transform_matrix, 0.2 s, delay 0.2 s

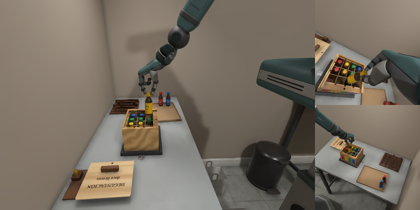R 272 543 1043, 1 0 -100, 38 92 1, 6, tips 15 32 124, 16 61 126, 7 44 68. Base. Camera -320 537 1254, 91 -5 -42, -6 -100 -1
matrix: -0.924 0.383 0.006 0.272 0.383 0.924 0.003 0.543 -0.005 0.005 -1.000 1.043; gripper: 0.006; thumb: 0.015 0.032 0.124; index: 0.016 0.061 0.126; middle: 0.007 0.044 0.068
base: 0.000 0.000 0.000

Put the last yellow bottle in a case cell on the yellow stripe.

matrix: -0.939 0.345 -0.002 0.244 0.345 0.939 0.000 0.546 0.002 -0.001 -1.000 1.043; gripper: 0.000; thumb: 0.015 0.036 0.123; index: 0.016 0.056 0.124
